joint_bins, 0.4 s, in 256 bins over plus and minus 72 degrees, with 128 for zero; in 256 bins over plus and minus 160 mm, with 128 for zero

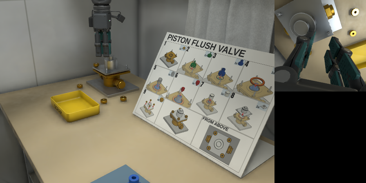R joints 124 -13 36 70 -27 -59 85, 813 210 169, -1 0 -100, -63 -77 0, 31. Torso joints 597. Camera 333 -757 437, 51 77 -38, 83 -55 0

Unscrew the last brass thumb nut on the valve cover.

120 137 145 127 104 120 143 70 128
